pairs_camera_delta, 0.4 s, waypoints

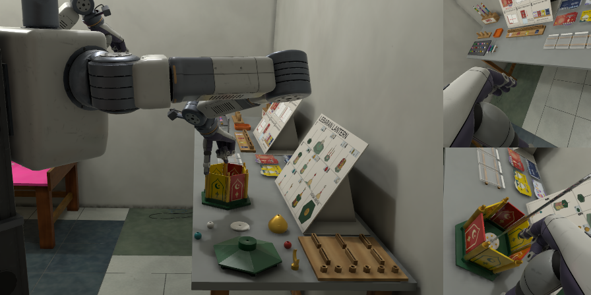R -14 53 1276, 5 96 29, 51 -27 82, 70, tips 15 -12 123, 15 101 125, 6 43 74, -10 40 66, -22 39 59. L -377 -296 1472, -4 96 27, -63 18 -75, 96, tips 15 12 123, 21 -106 124, 4 -106 125, -13 -107 122, -28 -104 102. Base. Camera 528, 4 -96 -27

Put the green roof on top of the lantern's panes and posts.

R: position x=+6 y=+3 z=-17 rotation rx=+1.4 ry=+1.6 rz=+1.9 grip=-6 thumb thumb_x=+0 thumb_y=+5 thumb_z=+1 index index_x=+0 index_y=-5 index_z=+1 middle middle_x=+0 middle_y=+0 middle_z=+0 ring ring_x=+0 ring_y=+0 ring_z=+0 little little_x=+0 little_y=+0 little_z=+0 | base forward=+0 left=+0 turn_left=+0.0
